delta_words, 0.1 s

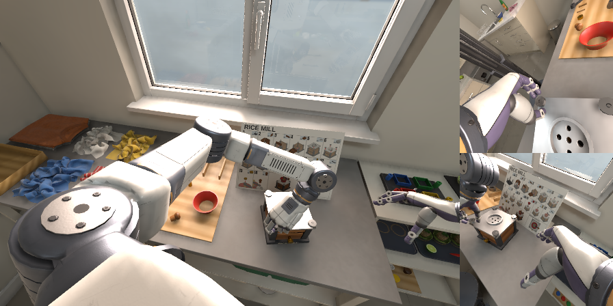R 469 531 278, -43 90 -7, -17 0 99, 96, tips 15 -12 123, 21 106 124, 4 106 125, -13 107 122, -28 104 102. L 154 621 309, 1 100 1, 83 -1 55, 31, tips 16 -23 124, 24 -70 125, 7 -69 125, -10 -41 58, -22 -40 53. Base. Camera 754, 0 69 72, 100 0 0

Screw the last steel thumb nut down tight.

R left 1t500500500i500500500r500500500l500500500 L left 1 down 1 away 1 tipnear 1 ccw 29 close 1t499499500i500501501m500499500r500500502l500500503 B500500500
